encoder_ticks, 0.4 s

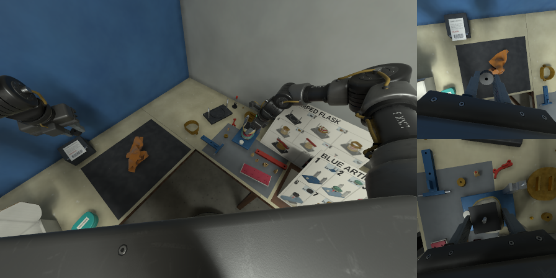R joints 88 37 -126 82 -35 5 -93, 606 -294 95, 19 24 -95, 78 -63 0, 66. L joints 130 61 -126 128 -78 -6 -4, 464 435 340, 31 14 -94, 41 -91 0, 29. Torso joints 894. Base. Camera 122 -7 728, 56 -5 -83, -9 -100 0
3054,2466,619,2976,1644,2107,987,66,3529,2744,612,3504,1164,1982,2005,29,894,0,0,2048

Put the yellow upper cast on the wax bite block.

3024,2456,617,2948,1664,2108,970,60,3529,2745,612,3505,1164,1982,2006,23,894,0,0,2048
